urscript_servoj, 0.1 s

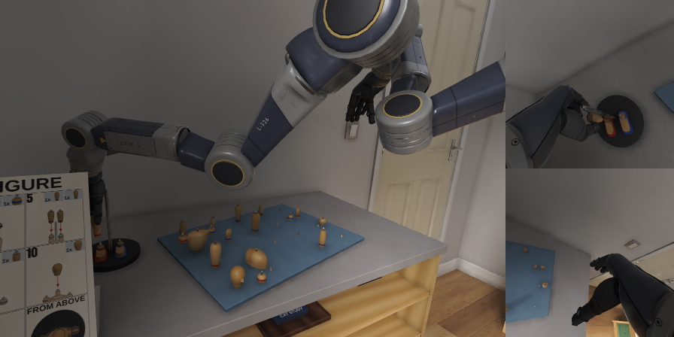R joints -61 67 51 103 -55 -97 -20, 507 -64 369, 0 0 -100, 100 0 0, 96, tips 15 -12 123, 21 106 124, 4 106 125, -13 107 122, -28 104 102. L joints 41 50 36 51 -8 -70 -39, 438 659 113, -10 -8 -99, -84 -52 12, 10, tips 15 -29 125, 15 -64 125, 7 -44 69, -10 -41 62, -21 -40 56. Torso joints 733. Base. Camera -250 414 394, 95 -20 -22, -19 -98 4
servoj([-1.0584, 1.1723, 0.8841, 1.7904, -0.9587, -1.6861, -0.3443]) # right
rq_move(0) # right
set_thumb([0.015, -0.012, 0.123]) # right
set_index([0.021, 0.106, 0.124]) # right
set_middle([0.004, 0.106, 0.125]) # right
set_ring([-0.013, 0.107, 0.122]) # right
set_little([-0.028, 0.104, 0.102]) # right
servoj([0.7208, 0.8661, 0.6360, 0.8878, -0.1337, -1.2277, -0.6894]) # left
rq_move(229) # left
set_thumb([0.015, -0.029, 0.125]) # left
set_index([0.015, -0.064, 0.125]) # left
set_middle([0.007, -0.044, 0.069]) # left
set_ring([-0.010, -0.041, 0.062]) # left
set_little([-0.021, -0.040, 0.056]) # left
set_torso([0.733])
set_base([0.000, 0.000, 0.0000])

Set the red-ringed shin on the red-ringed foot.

servoj([0.7207, 0.8652, 0.6359, 0.8792, -0.1307, -1.2142, -0.6908]) # left
rq_move(255) # left
set_thumb([0.015, -0.033, 0.123]) # left
set_index([0.015, -0.061, 0.124]) # left
set_base([0.000, 0.000, -0.0001])
